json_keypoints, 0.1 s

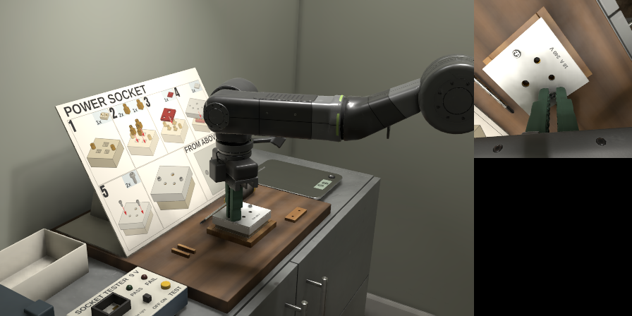R 658 309 77, 0 0 -100, -97 25 0, 8. Camera -58 892 550, 72 -59 -36, -63 -78 1
{"arm": {"points": [658.2, 308.8, 197.3, 671.8, 305.4, 77.3, 645.0, 312.2, 77.3]}}

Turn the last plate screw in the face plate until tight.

{"arm": {"points": [657.7, 308.6, 197.2, 665.1, 301.4, 77.2, 650.3, 315.5, 77.2]}}
